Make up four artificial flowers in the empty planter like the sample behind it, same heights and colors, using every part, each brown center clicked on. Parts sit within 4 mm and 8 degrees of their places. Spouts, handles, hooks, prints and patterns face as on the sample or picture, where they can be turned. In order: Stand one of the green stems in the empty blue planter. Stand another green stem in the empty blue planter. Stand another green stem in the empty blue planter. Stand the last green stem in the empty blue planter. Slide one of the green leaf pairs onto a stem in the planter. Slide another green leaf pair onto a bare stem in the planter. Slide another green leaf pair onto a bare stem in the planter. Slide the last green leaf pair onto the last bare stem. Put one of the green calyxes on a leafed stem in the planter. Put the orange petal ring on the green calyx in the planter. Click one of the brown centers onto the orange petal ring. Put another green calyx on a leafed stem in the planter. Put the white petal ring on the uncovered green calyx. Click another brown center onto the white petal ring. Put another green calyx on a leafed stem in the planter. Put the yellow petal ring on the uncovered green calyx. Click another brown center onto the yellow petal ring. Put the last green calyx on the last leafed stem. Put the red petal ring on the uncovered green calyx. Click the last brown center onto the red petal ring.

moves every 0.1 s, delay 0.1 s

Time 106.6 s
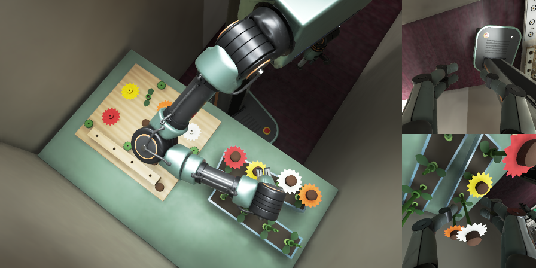C575 R549729273519595523489479597041t500470646i512528647m488528647e469685295 L616794411502600501421503439039t500529645i512472647m488472647e579685459

R505505555505504501500
R504512553508504499500
R504519551510504497500
R503524549510503496500
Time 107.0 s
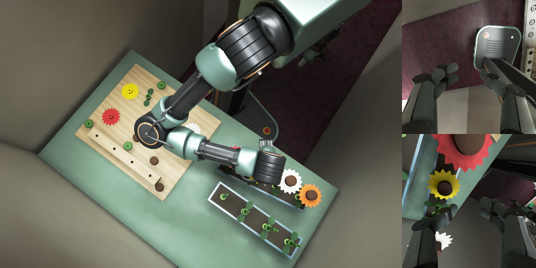C575 R551731296520593530496470595041t500470646i512528647m488528647e469692307 L616794411502600501421503439039t500529645i512472647m488472647e579685459

R503528546510503495500
R502531546510505494500
R499533545508506494500
R497535544506507495500
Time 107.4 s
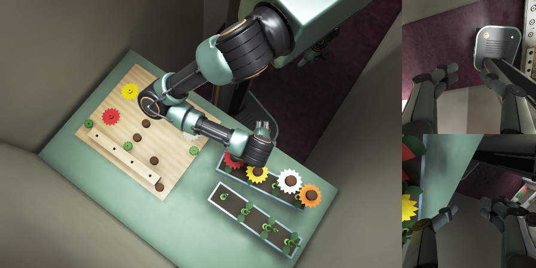C575 R552742316529586541498458591041t500470646i512528647m488528647e468698331 L616794411502600501421503439039t500529645i512472647m488472647e579685459

R495535541501509496500
R493532536496511497500
R493523523492512498500
R495513508488512499500
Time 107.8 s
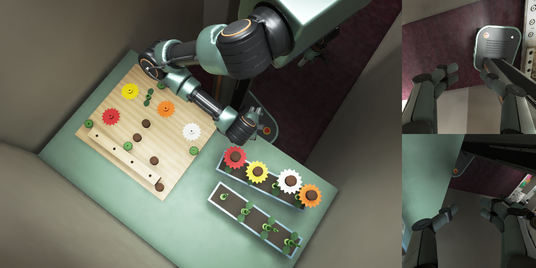C575 R550756332539585536509458590041t500470646i512528647m488528647e468692359 L616794411502600501421503439039t500529645i512472647m488472647e579685459

R501503493486512499500
R506497484485511499500
R510497483488508499500
R512500487492506498500
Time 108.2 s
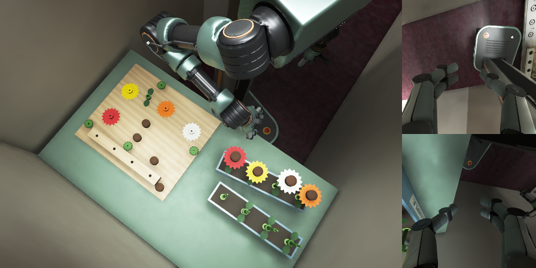C575 R551757329545589512523476594041t500470646i512528647m488528647e470684375 L616794411503600501421503439039t500529645i512472647m488472647e579685459

R509502492496503499500
hold
hold
hold
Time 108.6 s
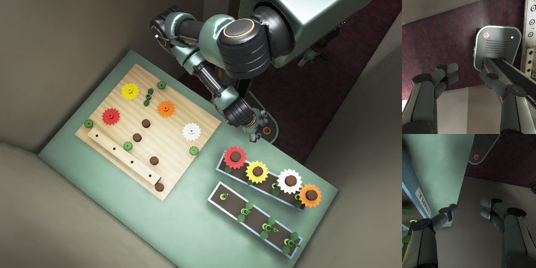C575 R554757326546589505526481594041t500470646i512528647m488528647e477685381 L616794411502600501421503439039t500529645i512472647m488472647e579685459

hold
B500500499
B499500492
B498500479
R500501500 B496501463
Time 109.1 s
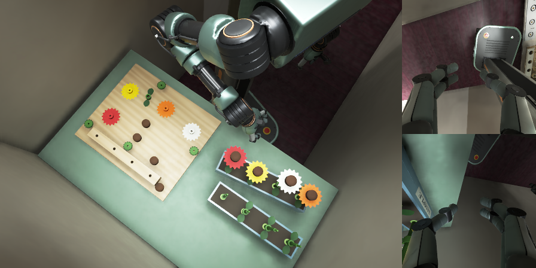C575 R553757326546589505527481594041t500470646i512528647m488528647e477685381 L617794411502600501421503439039t500529645i512472647m488472647e580685459

B495501449
B494501439
B493501431
B493502427
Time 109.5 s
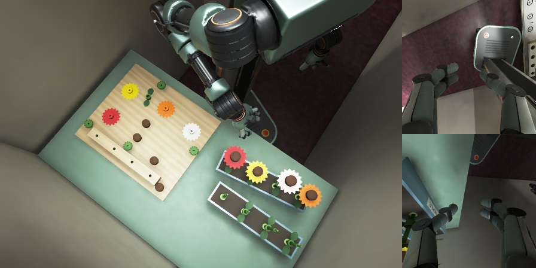C575 R544757329546589499540481590041t500470646i512528647m488528647e476685394 L619794404503600501413503451039t500529645i512472647m488472647e589685457

B493502427
B493502429
B494501438
B495501448
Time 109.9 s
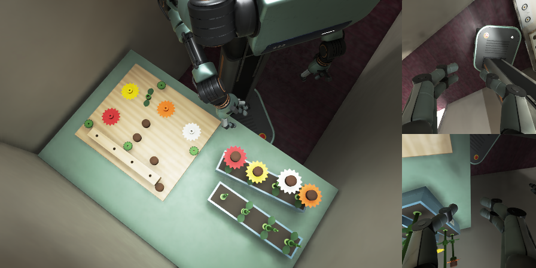C575 R532757336545589489558480579041t500470646i512528647m488528647e479685414 L621794394503600500405503470039t500529645i512472647m488472647e603685452

B496501461
B497501475
B499500487
B500499489
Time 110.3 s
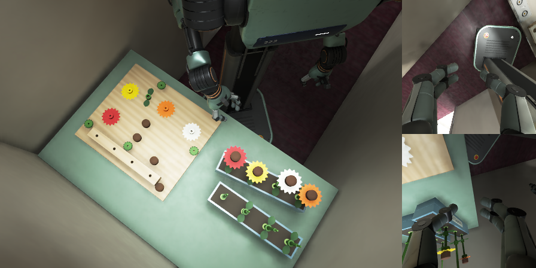C575 R526757341543589483567480572041t500470646i512528647m488528647e483685425 L621794388503600500402503482039t500529645i512472647m488472647e610685447

B501497478
B501496463
B502494448
B501493438
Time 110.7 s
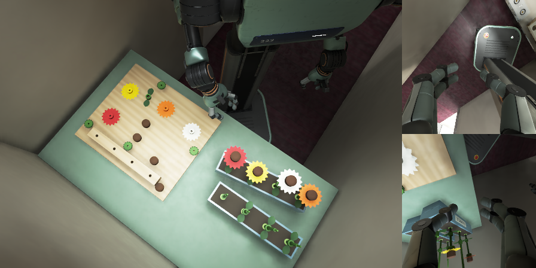C575 R522757343542589481572481567041t500470646i512528647m488528647e484685430 L620794383503600500401503489039t500529645i512472647m488472647e613685443

B502492430
B501492427
B502492426
B501493430
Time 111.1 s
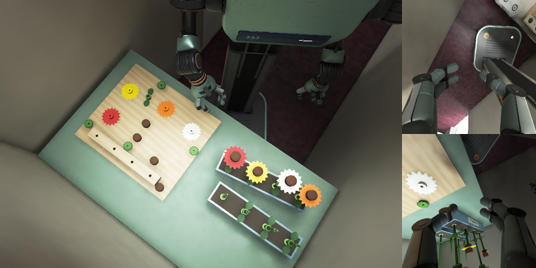C575 R510757349538589473583481552041t500470646i512528647m488528647e490685442 L614794370503600499400503508039t500529645i512472647m488472647e619685430

B502493436
B501494448
B501496460
B500498475
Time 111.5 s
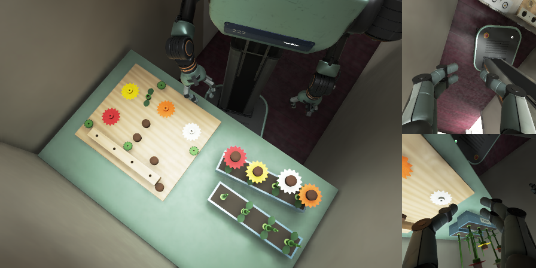C575 R500757358532589466591480535041t500470646i512528647m488528647e498685452 L606794358503600499404503527039t500529645i512472647m488472647e622685417

hold
hold
hold
hold
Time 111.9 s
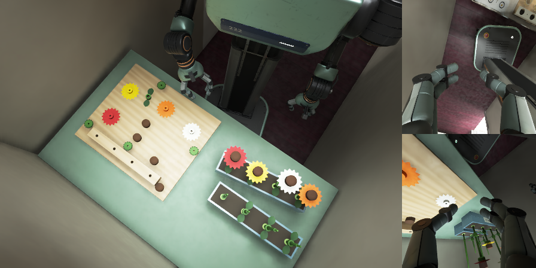C575 R498757360530589465593481531041t500470646i512528647m488528647e500685454 L604794356503600499405503531039t500529645i512472647m488472647e623685413

hold
R496502499500504500500
R491502498500508500500
R486503498500512500500
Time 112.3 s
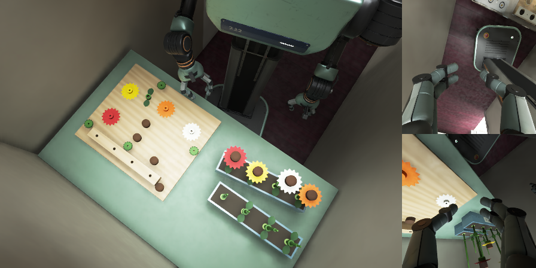C575 R498757360530589464594481529041t500470646i512528647m488528647e500685455 L604794356503600499405503531039t500529645i512472647m488472647e623685413

R481503497500516500500
R479504497501518500500
R478504497501519500500
R477504497500519501500
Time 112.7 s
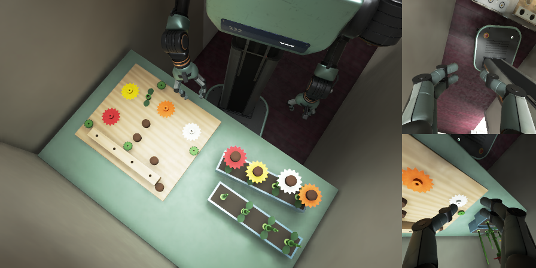C575 R491758359522589459598480509041t500470646i512528647m488528647e491683457 L604794356503600499405503531039t500529645i512472647m488472647e623685413

R477505497500519501500
R477506498500519501500
R476506498500519501500
R475507500501518501500
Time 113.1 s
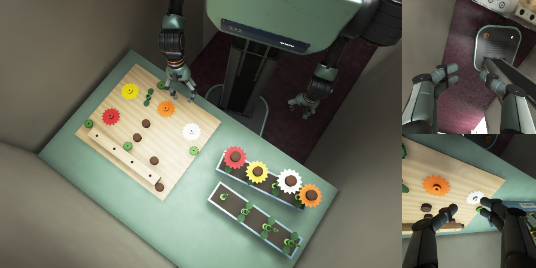C575 R480759357509589455596481482041t500470646i512528647m488528647e484682458 L604794356503600499405503531039t500529645i512472647m488472647e623685413

R474509501501518501500
R474511504500519501500
R474513507500519501500
R476515511500519501500
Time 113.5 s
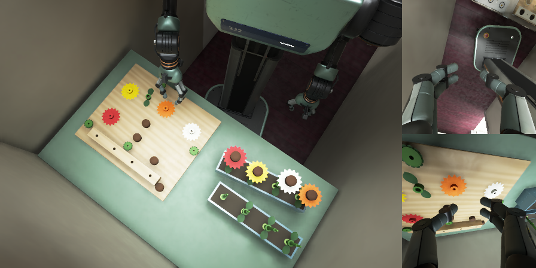C575 R469763358496589455589482457041t500470646i512528647m488528647e476681458 L604794356503600499405503531039t500529645i512472647m488472647e623685413

R476518514500519501500
R477520516500519501500
R477522518500519501500
R475522517500518501500
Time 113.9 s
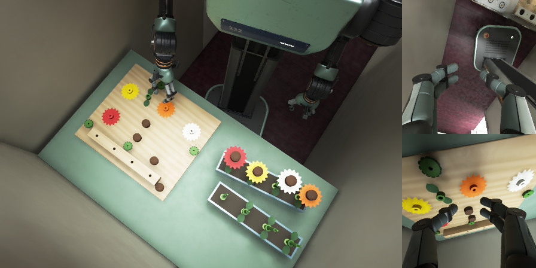C575 R459769364483589458574483435041t500470646i512528647m488528647e473680458 L604794356503600499405503531039t500529645i512472647m488472647e623685413

R474520513500515502500
R478514507500511501500
R484509503499508501500
R490505501
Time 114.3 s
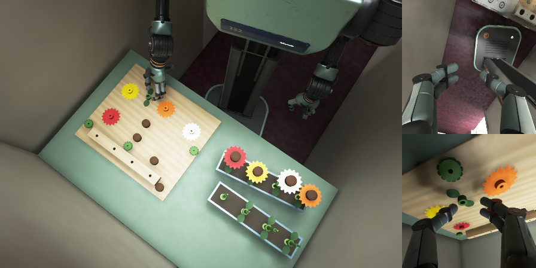C575 R448777370473589463558484420041t500470646i512528647m488528647e470681456 L604794356503600499405503531039t500529645i512472647m488472647e623685413

R495503500500502500500
hold
hold
hold
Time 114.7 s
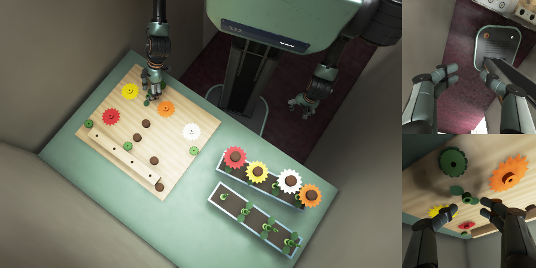C575 R445778370471588463555484418041t500470646i512528647m488528647e468681456 L604794356503600499405503531039t500529645i512472647m488472647e623685413

R496509497500498501500t500509500i500492500m500492500
R491515495500495501500t500513500i500488500m500488500
R493515495t500513500i500488500m500488500
R497511498t500503499i500498499m500498499
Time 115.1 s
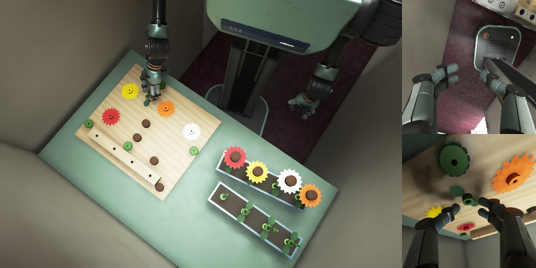C575 R444781369472588462557484420027t500477646i512522647m488522647e467683454 L604794356503600499405503531039t500529645i512472647m488472647e623685413

R500506499t500506498i500495499m500495499
R501503500t500502500i500499500m500499500
Rt500505499i500496500m500497500
Rt500507498i500494498m500496499
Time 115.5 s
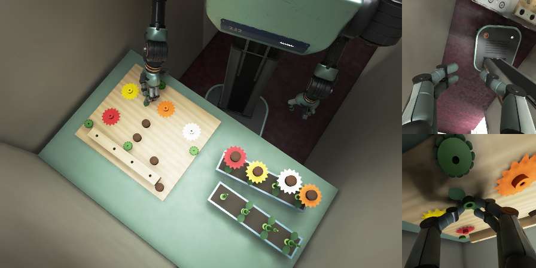C575 R443784368472588462558484420015t500484645i512517646m488516646e468685453 L604794356503600499405503531039t500529645i512472647m488472647e623685413

Rt500508497i500492497m500495498
hold
Ri500491497m500497499
hold
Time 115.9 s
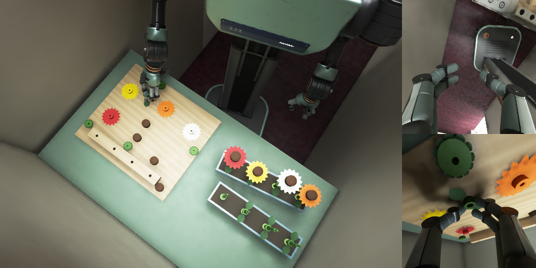C575 R443784368472588462558484420011t500486645i512517647m488511645e468685453 L604794356503600499405503531039t500529645i512472647m488472647e623685413

hold
R500491499
R501481496500498500500
R507479483500493499500
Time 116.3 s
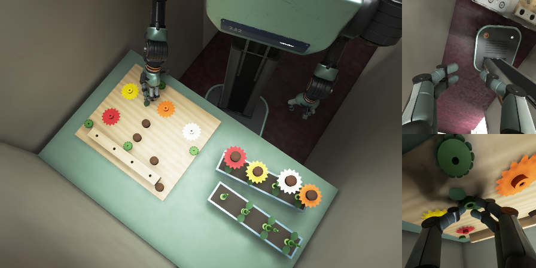C575 R443783368472588462558484420010t500486645i512517647m488510644e468684454 L604794356503600499405503531039t500529645i512472647m488472647e623685413

R514482468500488499500
R518483458500484499500
R518481455500482500500
R516480457500481500500
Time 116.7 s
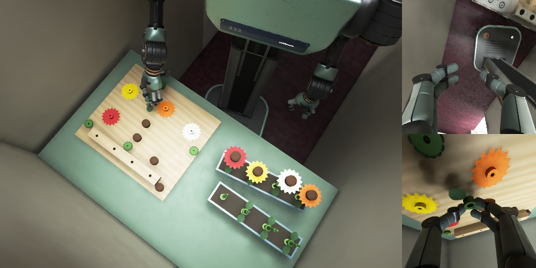C575 R448774357479588458570483430010t500486645i512517647m488510644e466686451 L604794356503600499405503531039t500529645i512472647m488472647e623685413

R513479459500480499500
R510479462500480499500
R509478464500480499500
R507477466500480499500
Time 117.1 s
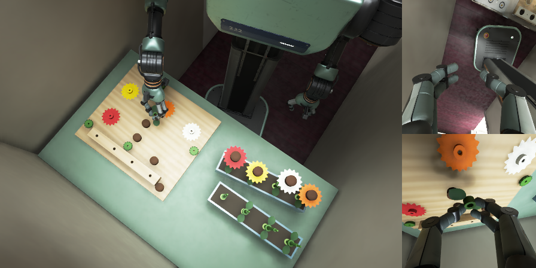C575 R454765340492589454586483452010t500486645i512517647m488510644e465695443 L604794356503600499405503531039t500529645i512472647m488472647e623685413

R505477469500480499500
R504477472500481499500
R502475472500480499500
R500475475500481499500
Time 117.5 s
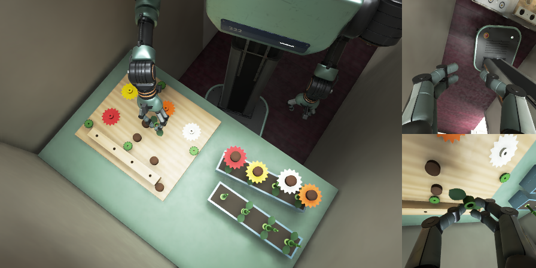C575 R457754326507589454596482479010t500486645i512517647m488510644e457700432 L604794356503600499405503531039t500529645i512472647m488472647e623685413

R499476478500481499500
R498475480500480499500
R496473481500480499500
R494474485500481500500
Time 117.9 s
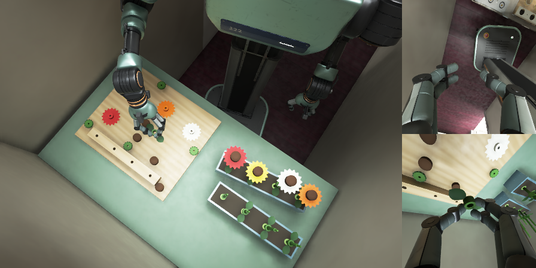C575 R457743317521588458598481507010t500486645i512517647m488510644e447701420 L604794356503600499405503531039t500529645i512472647m488472647e623685413

R493474487500481500500
R492473490500480499500
R491474492500481499500
R491474495500481500500
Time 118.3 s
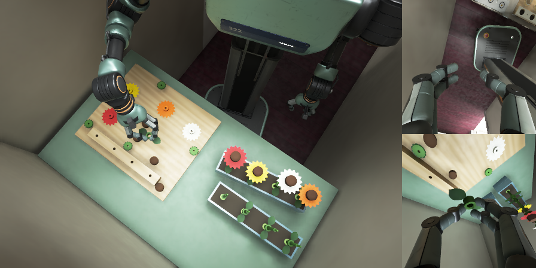C575 R455732311532588466592480535010t500486645i512517647m488510644e437698408 L604794356503600499405503531039t500529645i512472647m488472647e623685413

R490474497500480500500
R490476500500481500500
R490477503500481499500
R491481504500484499500
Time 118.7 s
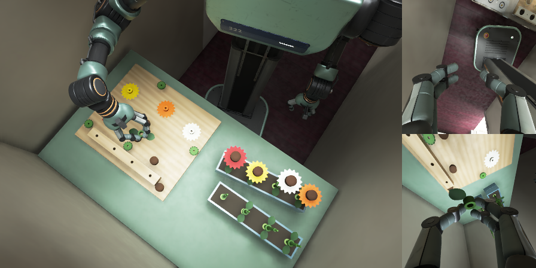C575 R451721310541588476578480559010t500486645i512517647m488510644e431694399 L604794356503600499405503531039t500529645i512472647m488472647e623685413

R493487503500488500500
R497494502
R500498501500498500500
hold
